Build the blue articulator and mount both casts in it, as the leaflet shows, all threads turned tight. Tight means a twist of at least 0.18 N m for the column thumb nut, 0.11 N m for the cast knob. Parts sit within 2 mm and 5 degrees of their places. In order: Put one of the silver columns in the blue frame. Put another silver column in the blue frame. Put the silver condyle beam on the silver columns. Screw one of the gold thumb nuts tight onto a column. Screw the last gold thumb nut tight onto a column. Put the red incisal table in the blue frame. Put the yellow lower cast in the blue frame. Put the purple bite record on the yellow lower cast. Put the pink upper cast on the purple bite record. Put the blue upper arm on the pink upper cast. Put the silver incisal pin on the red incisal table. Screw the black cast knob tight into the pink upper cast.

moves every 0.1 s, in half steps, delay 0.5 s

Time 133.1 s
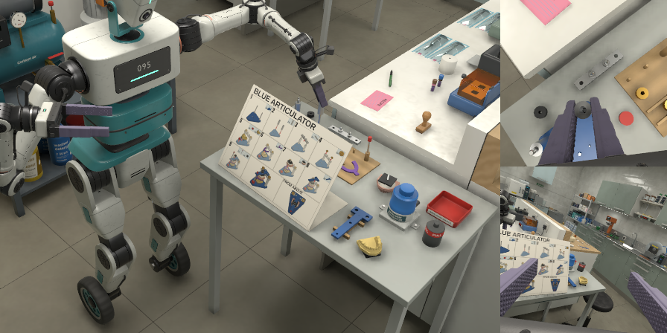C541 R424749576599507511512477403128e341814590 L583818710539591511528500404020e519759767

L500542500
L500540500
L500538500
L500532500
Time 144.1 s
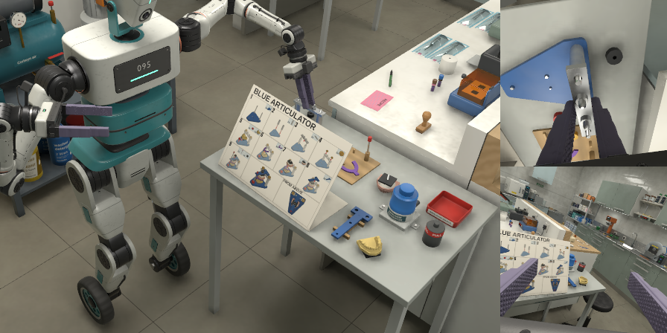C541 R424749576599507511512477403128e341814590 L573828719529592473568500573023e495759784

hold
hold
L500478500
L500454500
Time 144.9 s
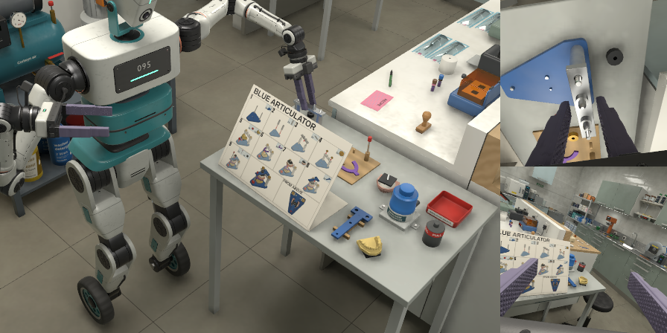C541 R424749576599507511512477403128e341814590 L573828719528592473568501573037e495759784

L545504427500438530500
L545512427503436529500
L546520425506434525500
L546526425508432524500
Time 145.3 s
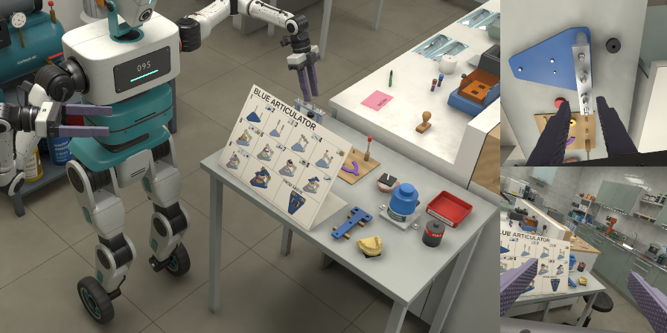C541 R424749576599507511512477403128e341814590 L574816716527593475561504579037e498760783

L543538428510434520500
L539550433509440516500
L531562449509452512500e537508407
L523568466506466506500
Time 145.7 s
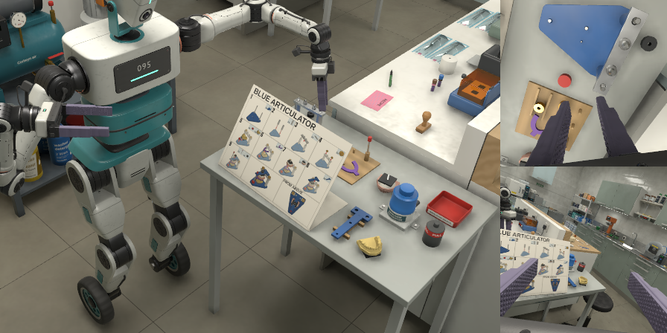C541 R424749576599507511512477403128e341814590 L584817700514598486517511598037e520757766

L515558482504482501500
L506544494500494500500
L503522499
hold
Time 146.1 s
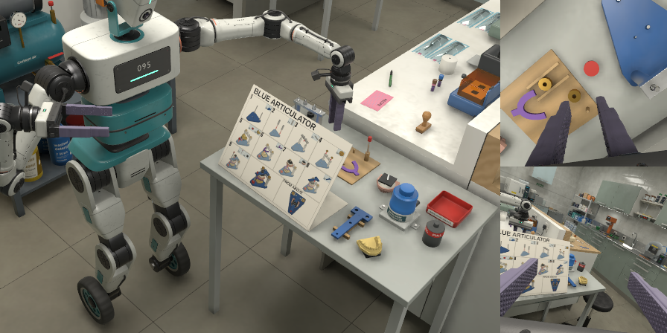C541 R424749576599507511512477403128e341814590 L593827685502600497469503595037e536759741

hold
hold
L504518499
L506536500
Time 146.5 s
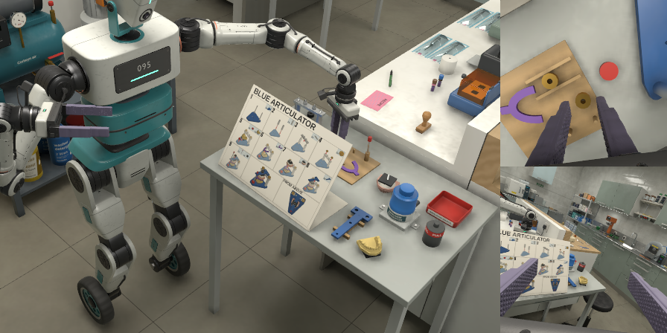C541 R424749576599507511512477403128e341814590 L595838681499600500458500591037e539762730

L504538499
L502530501501498498500
L499518502
hold
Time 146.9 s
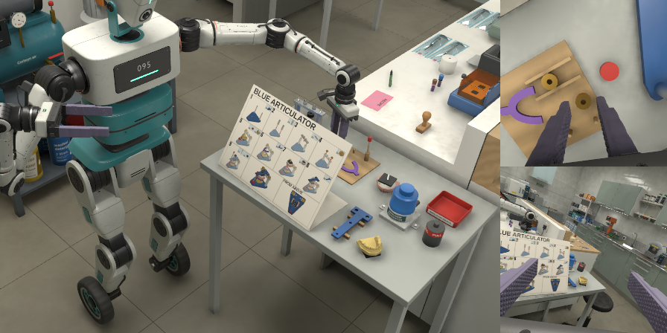C541 R424749576599507511512477403128e341814590 L595839681500600500458500591037e539762730

hold
hold
L500500500500500500463
hold
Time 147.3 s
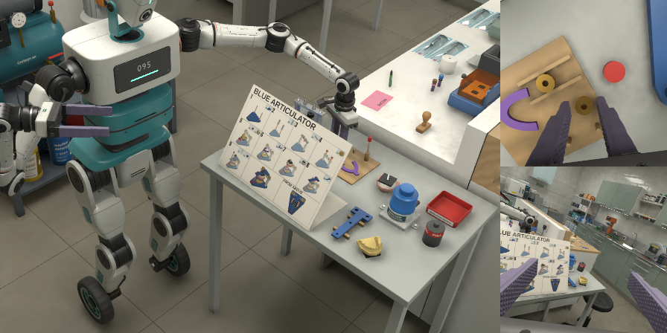C541 R424749576599507511512477403128e341814590 L596846681500600500457500590037e539765728

hold
hold
hold
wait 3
L497476501
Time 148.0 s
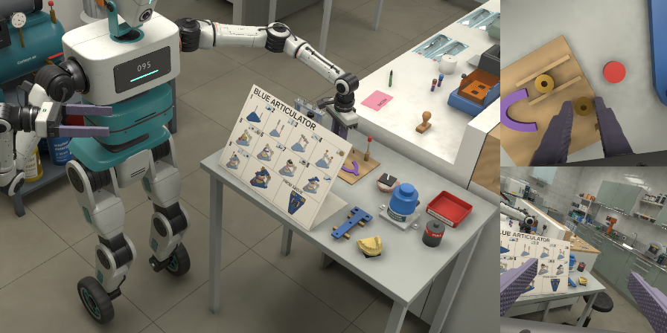C541 R424749576599507511512477403128e341814590 L596846681501600500457500590025e539765729

L490454503500494500500
L469442515500476500500
L446442525499460502500
L430446537499448502500
L419454543499440502500
L418460551499434502500
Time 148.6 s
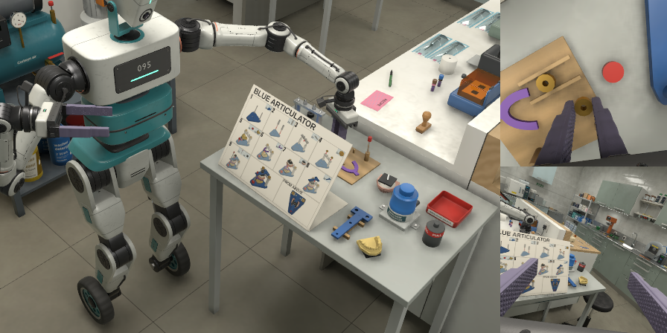C541 R424749576599507511512477403128e341814590 L596843681501600500457500590025e539764729

L423462560499430502500
L437462571501428504500
L450460582501428504500
L466462590499430502500
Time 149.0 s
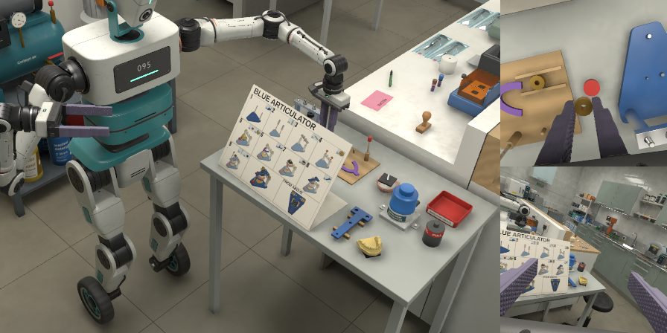C541 R424749576599507511512477403128e341814590 L583831688501600500431501572025e535760743

L477466594499434502500e443504558
L483478589501438503500e448508550
L486492580502446501500e454506541
L491512556502464501500e467500527
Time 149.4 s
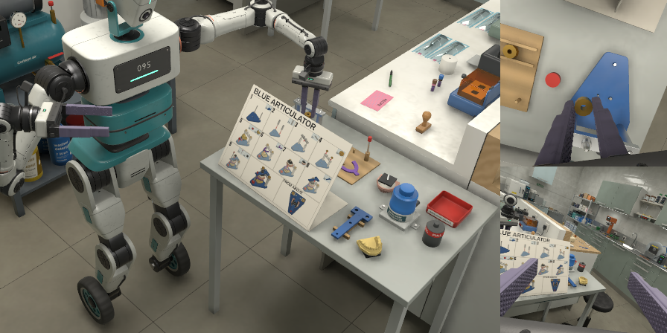C541 R424749576599507511512477403128e341814590 L568823702501600500404501527025e525758760

L496526530502480501500e482500515
L500520513
hold
hold
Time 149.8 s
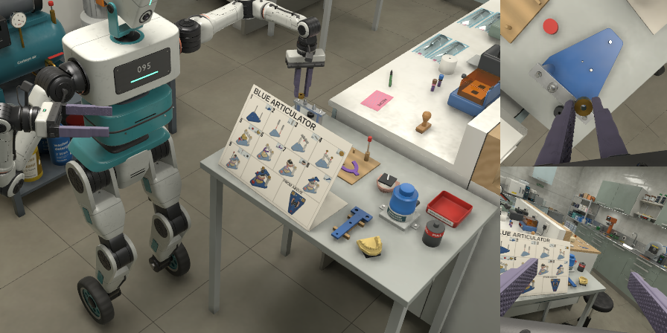C541 R424749576599507511512477403128e340814589 L564817719500600500401500484025e512758773

hold
L501506498498500499500
L503512499
L502514501
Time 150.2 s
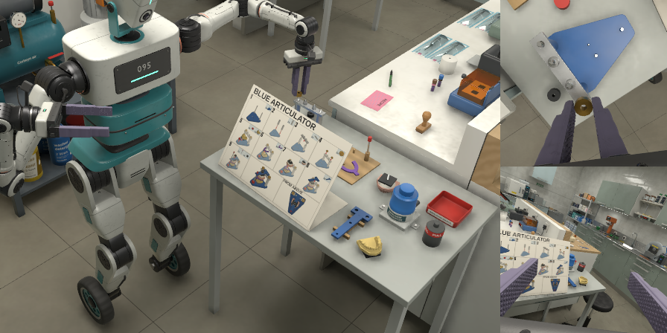C541 R424749576599507511512477403128e340814590 L563820727500600501406500466025e507758777

L502512501
L500512500
L500510500
L500506500
hold
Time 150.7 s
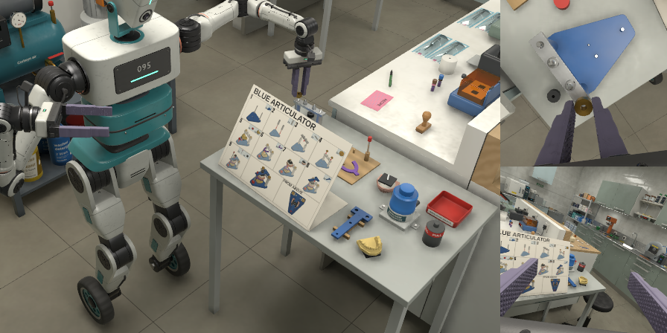C541 R424749576599507511512477403128e340814590 L563821727500600500406500466025e507758777

hold
L499502497500544500500
L499502497500588500500
L499502497500604500500e502502501
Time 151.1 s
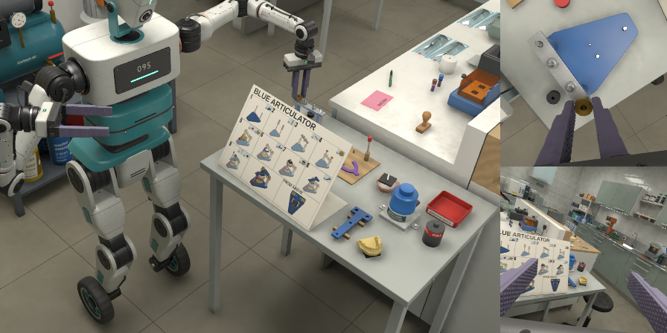C541 R424749576599507511512477403128e340814590 L563824728500600500406500466025e507758777

L498502499500606500500
L498502499500606500500
L498502499500606500500
Re502500501 L499502497502606501500e503504499
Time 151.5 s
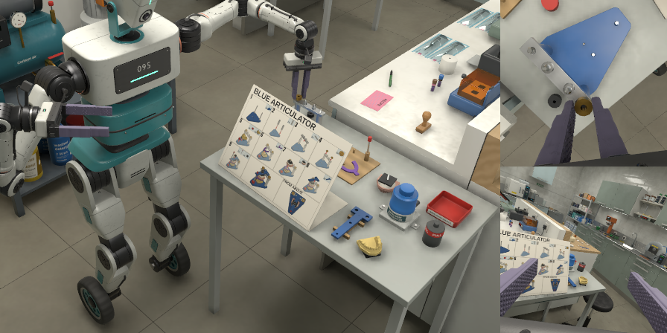C541 R424749576599507511512477403128e340814590 L563824728500600500401500487025e507758777

L498502499502606501500
L498502499499606502500
L498502499501606503500
L498502499502606501500e502502501
